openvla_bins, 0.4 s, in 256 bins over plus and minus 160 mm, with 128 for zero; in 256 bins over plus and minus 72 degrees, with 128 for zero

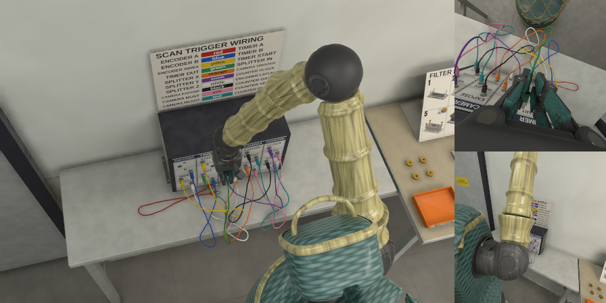R -4 79 1633, -3 49 87, -96 24 -17, 12. Base. Camera 1729, 3 -49 -87

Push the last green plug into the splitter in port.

139 125 180 128 129 130 1 128 128 128
